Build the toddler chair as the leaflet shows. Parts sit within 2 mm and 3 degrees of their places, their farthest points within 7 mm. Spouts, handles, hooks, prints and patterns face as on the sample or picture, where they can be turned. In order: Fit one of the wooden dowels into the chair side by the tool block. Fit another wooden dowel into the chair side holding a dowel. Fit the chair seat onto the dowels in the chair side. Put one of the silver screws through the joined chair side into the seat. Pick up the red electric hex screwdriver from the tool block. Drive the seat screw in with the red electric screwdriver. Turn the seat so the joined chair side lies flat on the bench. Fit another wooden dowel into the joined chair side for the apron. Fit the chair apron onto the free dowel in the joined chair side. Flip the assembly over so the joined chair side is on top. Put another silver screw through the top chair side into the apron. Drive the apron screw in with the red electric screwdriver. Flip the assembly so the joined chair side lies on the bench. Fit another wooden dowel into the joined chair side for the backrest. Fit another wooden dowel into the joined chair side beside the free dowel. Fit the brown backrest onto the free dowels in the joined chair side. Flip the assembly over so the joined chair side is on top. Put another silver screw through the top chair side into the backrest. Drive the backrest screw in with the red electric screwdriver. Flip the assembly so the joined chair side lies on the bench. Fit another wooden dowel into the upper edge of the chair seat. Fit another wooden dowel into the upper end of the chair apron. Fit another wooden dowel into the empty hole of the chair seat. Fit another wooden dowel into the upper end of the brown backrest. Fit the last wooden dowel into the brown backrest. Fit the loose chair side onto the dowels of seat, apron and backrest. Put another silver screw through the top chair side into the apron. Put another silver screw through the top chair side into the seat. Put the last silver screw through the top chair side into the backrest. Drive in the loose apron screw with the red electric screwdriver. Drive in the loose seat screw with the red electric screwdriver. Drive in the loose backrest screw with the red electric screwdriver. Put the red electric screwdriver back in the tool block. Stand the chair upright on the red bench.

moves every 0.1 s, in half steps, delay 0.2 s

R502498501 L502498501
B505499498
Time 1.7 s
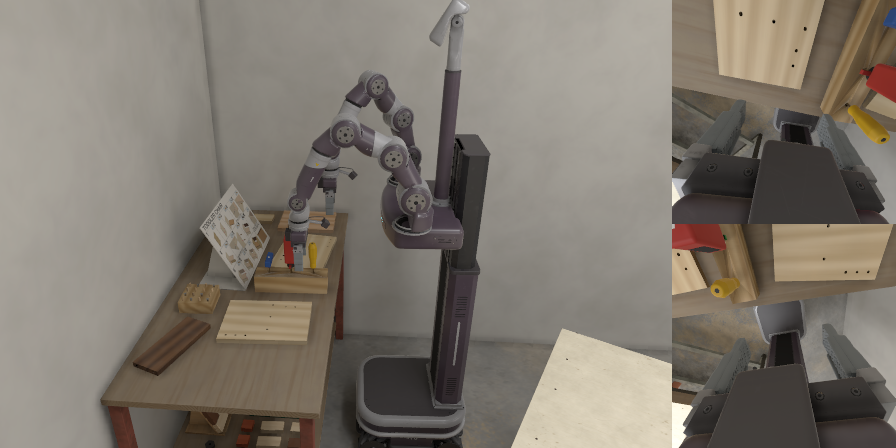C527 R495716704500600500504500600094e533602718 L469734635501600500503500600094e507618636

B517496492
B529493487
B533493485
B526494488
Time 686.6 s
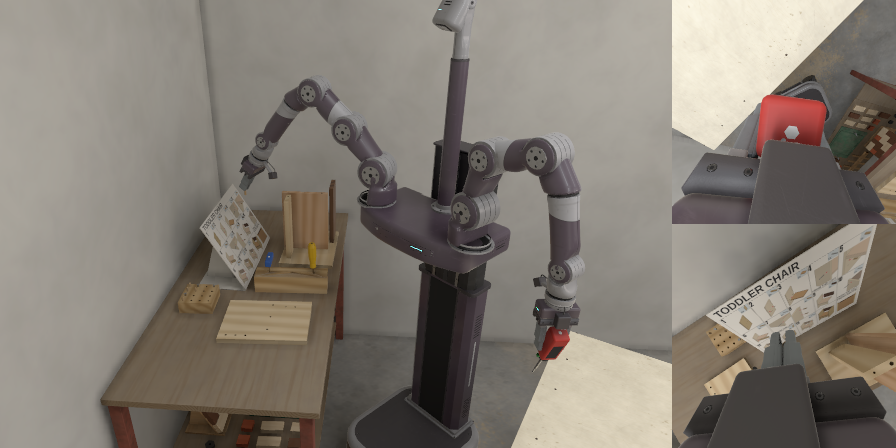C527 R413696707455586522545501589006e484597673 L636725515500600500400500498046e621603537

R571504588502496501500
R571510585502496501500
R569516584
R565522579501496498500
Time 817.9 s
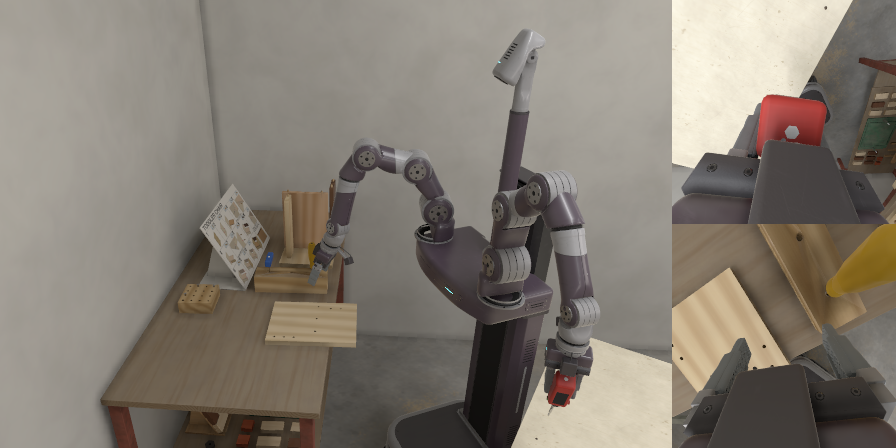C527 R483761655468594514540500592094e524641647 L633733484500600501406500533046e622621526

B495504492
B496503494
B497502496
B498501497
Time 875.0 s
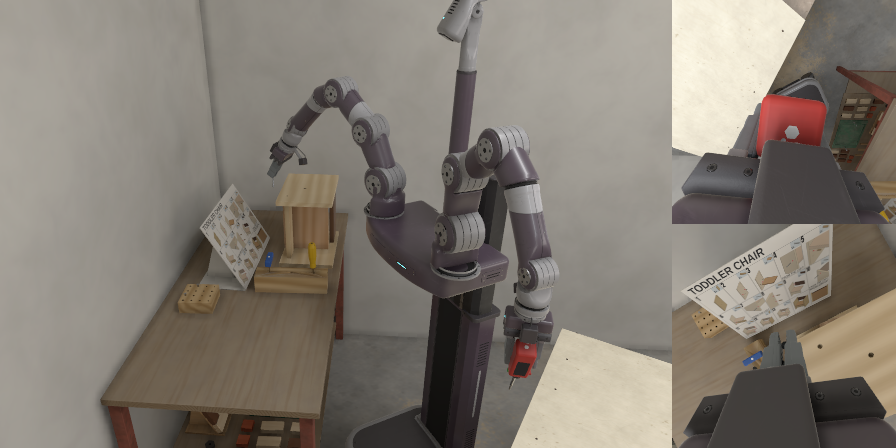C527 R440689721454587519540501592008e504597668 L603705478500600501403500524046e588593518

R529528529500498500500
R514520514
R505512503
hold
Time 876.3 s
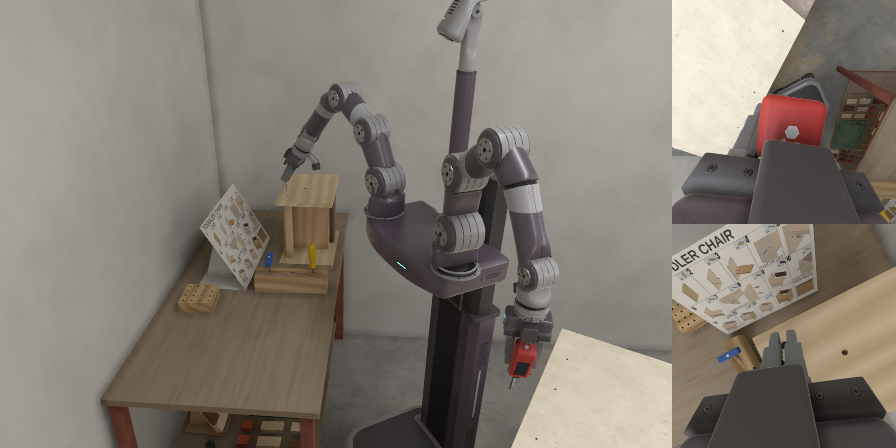C527 R450698731454587519538500593008e506603677 L603705478500600500403500524046e588593519

R500506500
hold
R501500498
hold
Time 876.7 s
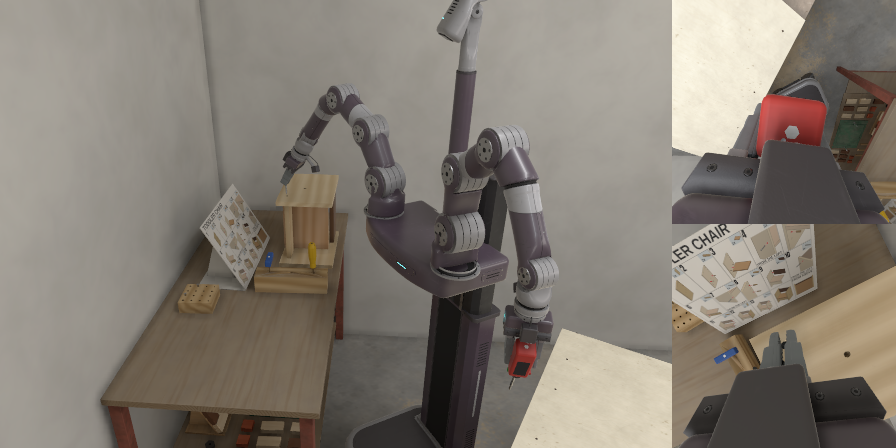C527 R449701731456588519538499593008e505605678 L603705478500600500403500524046e588593519

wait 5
R499500497
R499502497
R501506498
R501510498
R500510500
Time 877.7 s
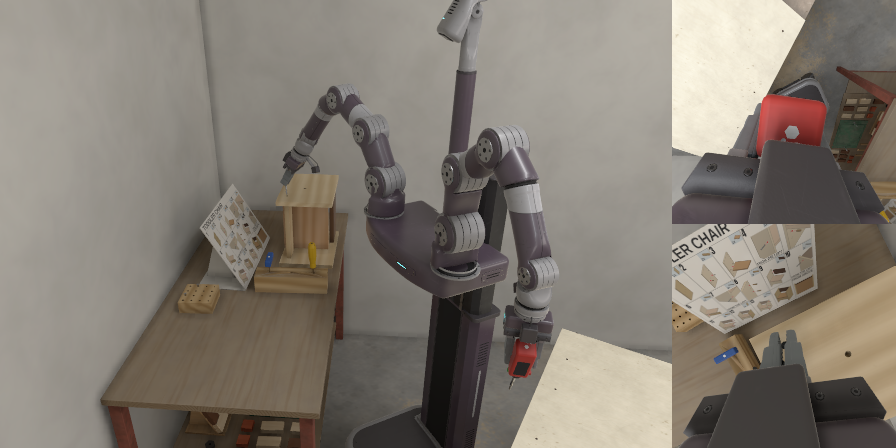C527 R449702730456588519538499593008e505605678 L603705478500600500403500524046e588593519

R500510500
hold
R500504500
hold
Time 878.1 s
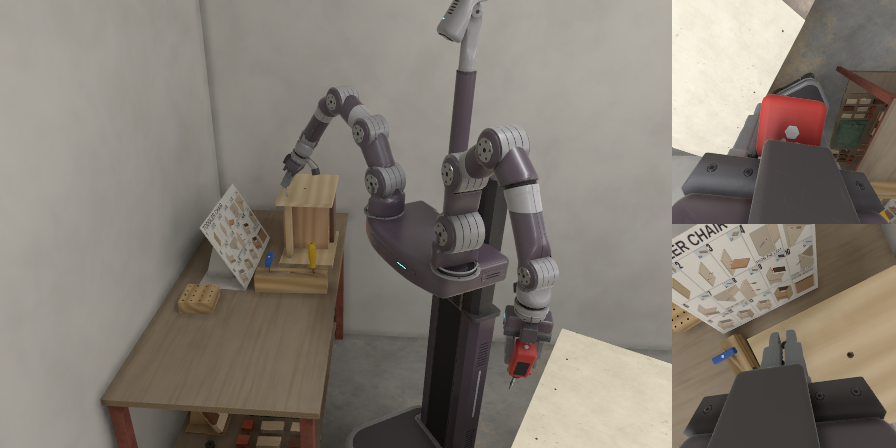C527 R449704730456588519538499593008e505606679 L603705478500600500403500524046e588593519

hold
hold
R499500497
R499502497
R499508497
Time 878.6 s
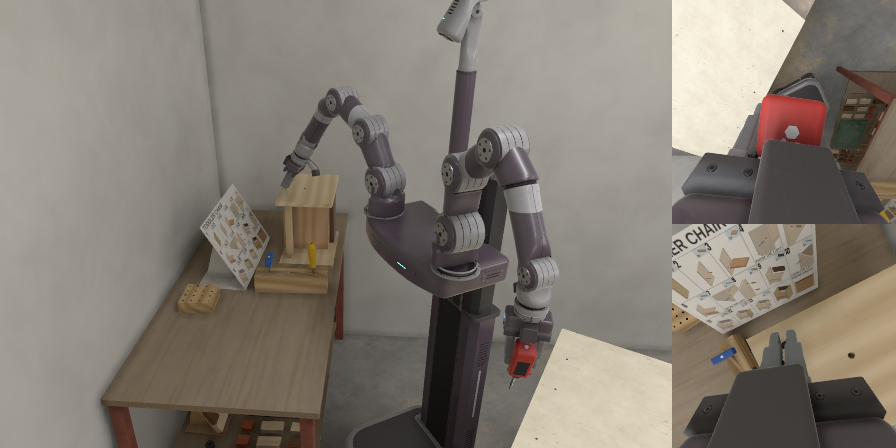C527 R449705731456588519538499593008e505607679 L603705478500600500403500524046e588593519

R498512499498500499500
R498512499
R500510500
R500508500
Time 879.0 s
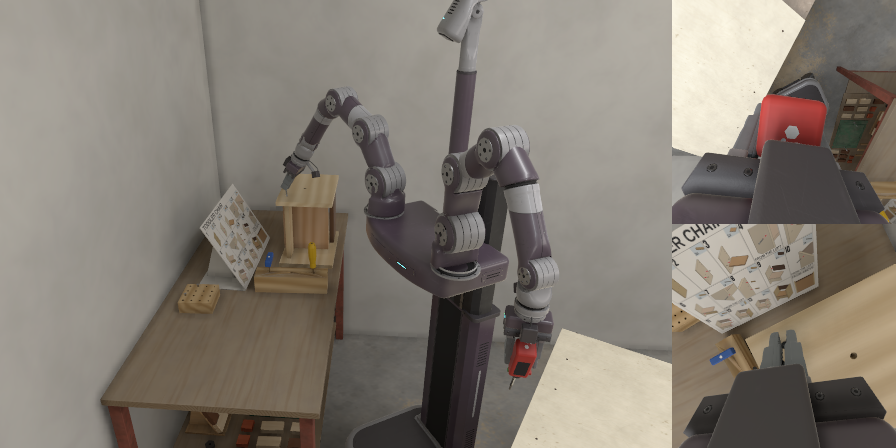C527 R449706730456588519538499593008e504608679 L603705478500600500403500524046e588593519

R500504500
hold
hold
R498504499500500500514
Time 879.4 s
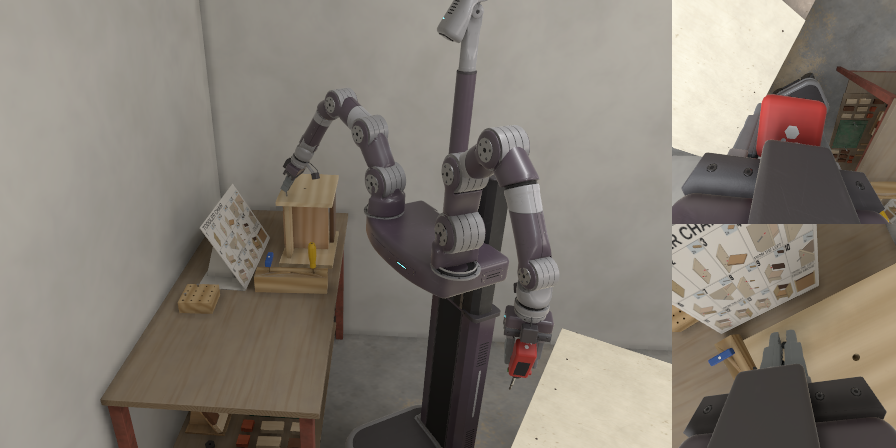C527 R449708730456588519538499593008e504609680 L603705478500600500403500524046e588593519

hold
hold
R500498500
hold
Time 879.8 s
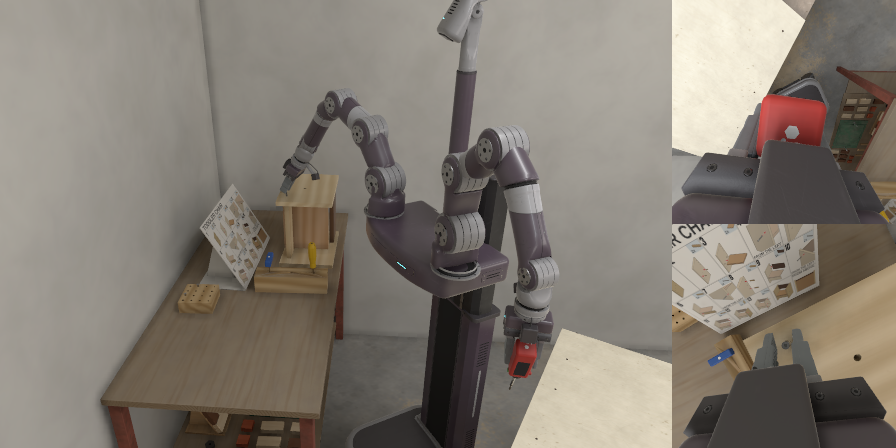C527 R449709730456588519538499593022e504609680 L603705478500600500403500524046e588593519

hold
R501494498
R500490500
R500480500
R501472498
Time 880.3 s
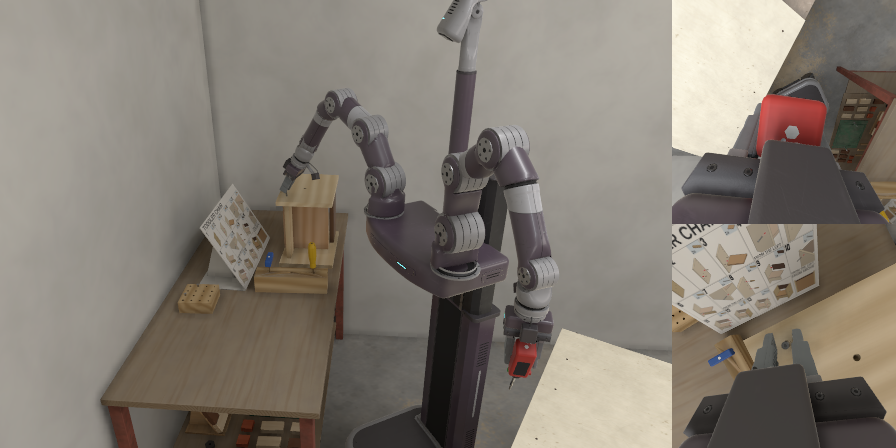C527 R449708730456588519538499593022e504609680 L603705478500600500403500524046e588593519

R501466498
R500466500
R500474500
R500482500
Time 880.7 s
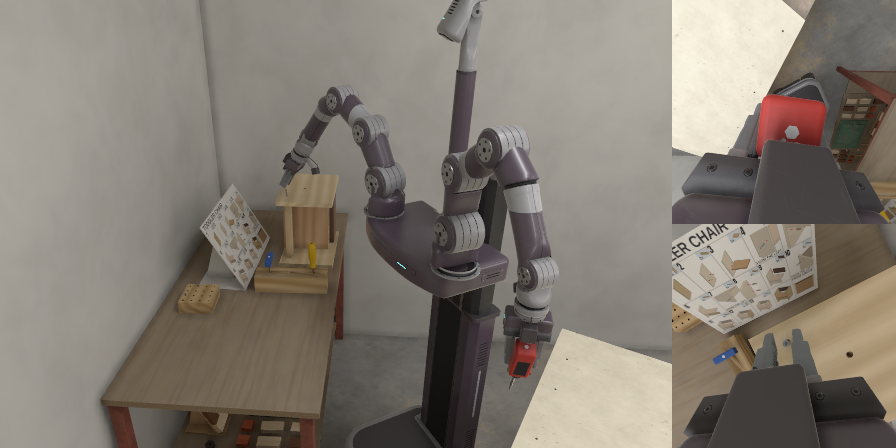C527 R449703730456588519538499593022e505606678 L603705478500600500403500524046e588593519

R500490500
hold
hold
B499499505
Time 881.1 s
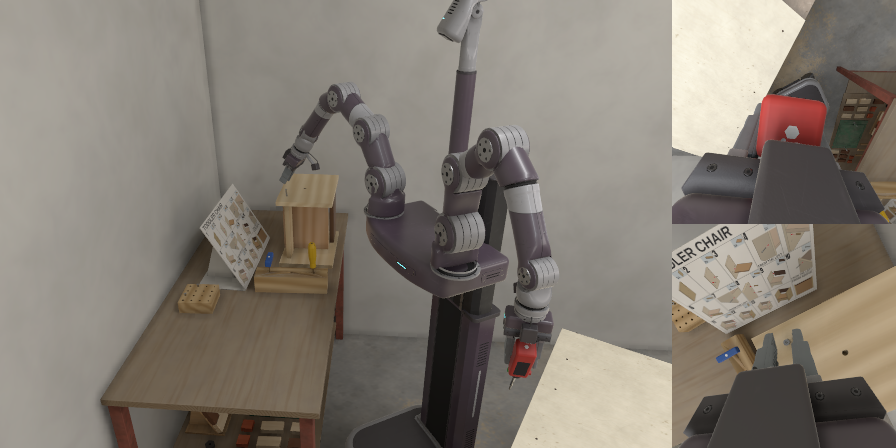C527 R449699731456588519538499593022e506603677 L603705478500600500403500524046e588593519

B496496518
R500498500 B493493535
B490490550
B488488558
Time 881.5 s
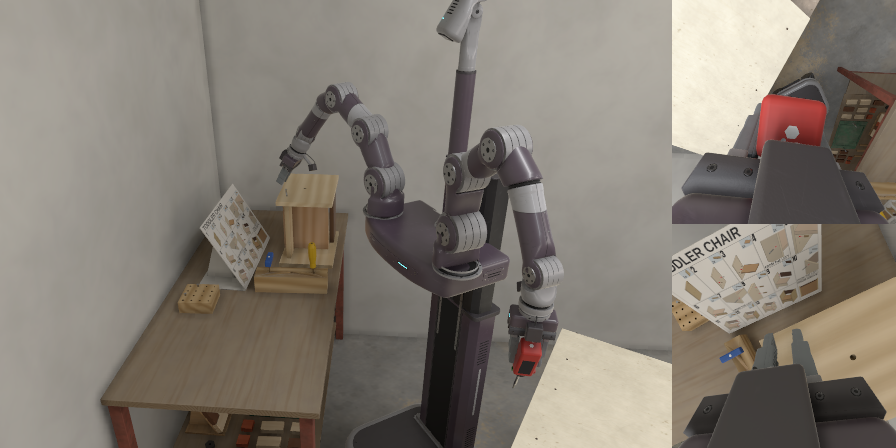C527 R445698727455588518534499594022e504603676 L608705480500600501402500520046e590593520

B488487558
B489489551
B492492539
B496496521
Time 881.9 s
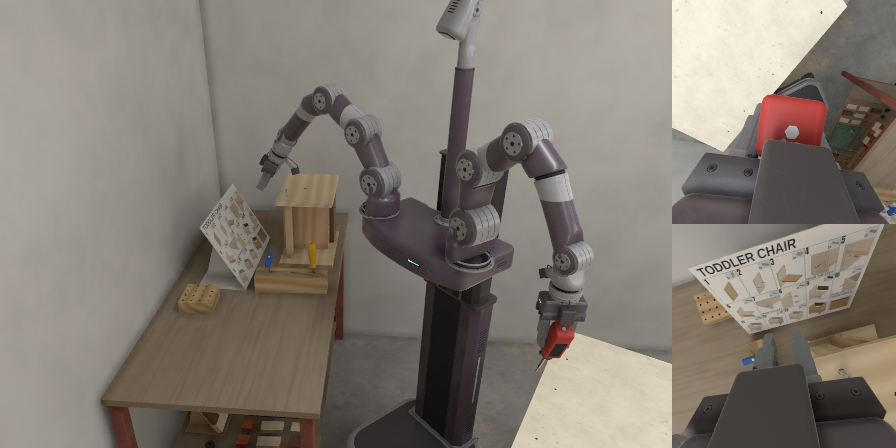C527 R429698713453588511520499598022e494603671 L627705494500600500400500506046e605593531

hold
hold
hold
hold
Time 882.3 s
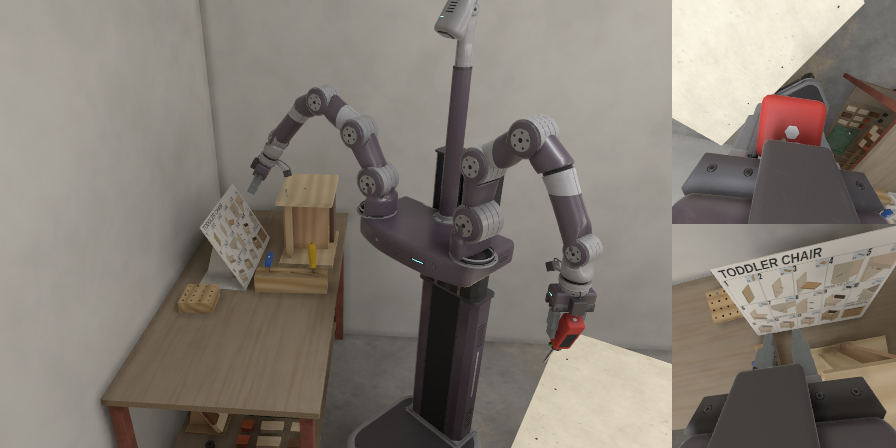C527 R421699705452588507513499599022e490603668 L635705502500600500400500498046e611593536

hold
hold
hold
hold
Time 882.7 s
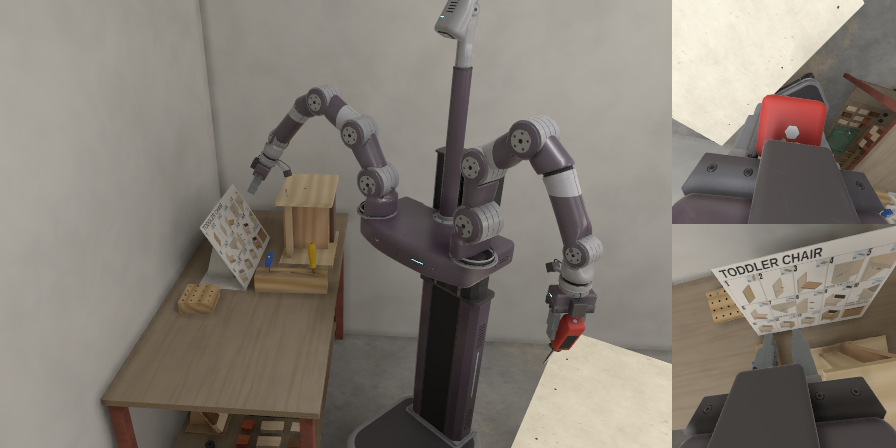C527 R421698705452588507513499599022e490603668 L635705501500600500400500498046e611593536

hold
R500504500 L500504500
R500518500e500518500 L500516500e500518500
R500534500e500536500 L500532500e499534502
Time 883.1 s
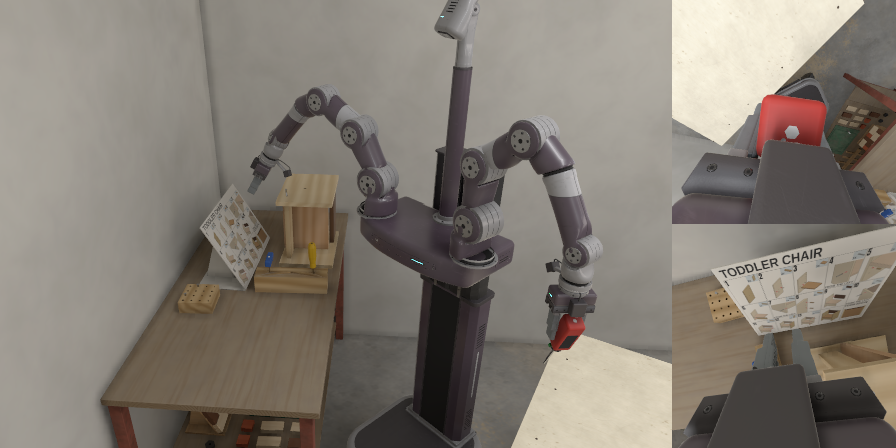C527 R421698705452588507513499599022e490603668 L635705501500600500400500498046e611593536

R501546498e500544500 L500544500e500544500
R501548498e499544502 L501546498e502544497
R500542500e500542500 L501542498e500542500
R500530500e504536498 L500528500e494536508
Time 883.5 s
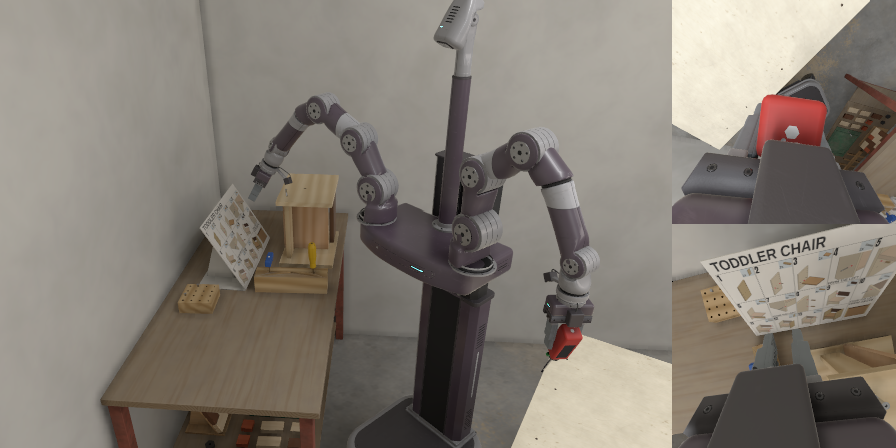C527 R421707705452588507513499599022e490610668 L635713501500600500400500498046e611599536

Re505520496 L500512500e494520508
hold
hold
hold
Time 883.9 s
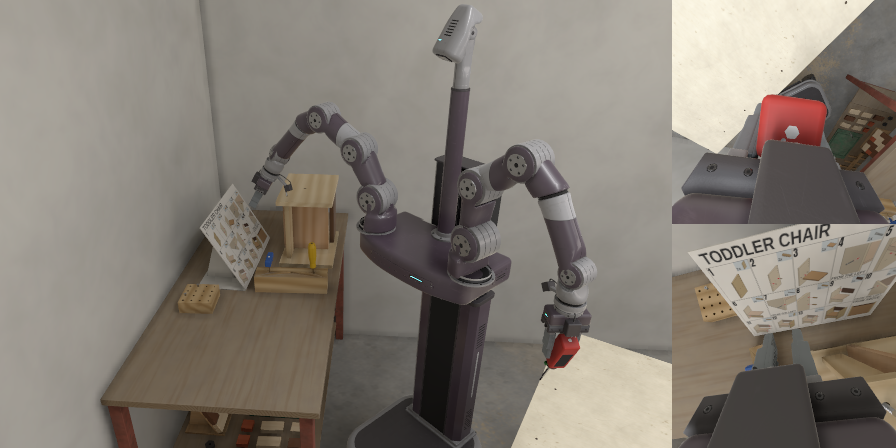C527 R421712705452587507513499599022e490618668 L635719501500600500400500498046e611607536

hold
R498488499
R498476496
R487466487500504500500
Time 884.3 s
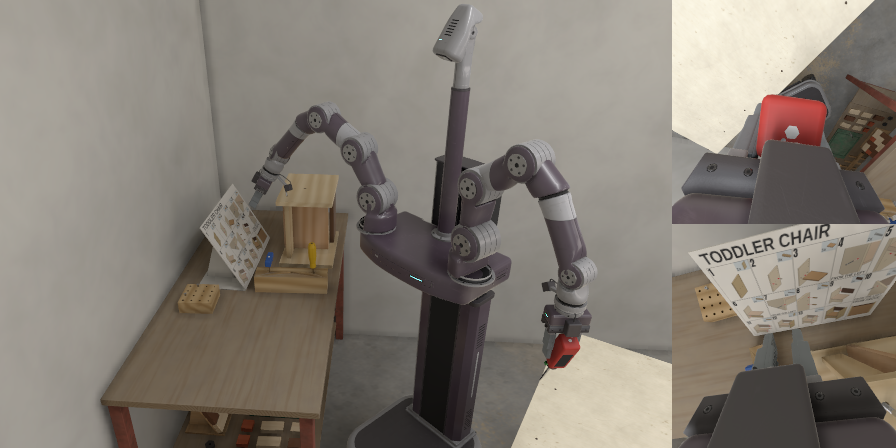C527 R421712705452588507513499599022e490617668 L635719501500600500400500498046e611607536

R472460477500506500500
R452466463500510500500
R436478448500514500500
R421488438500518500500
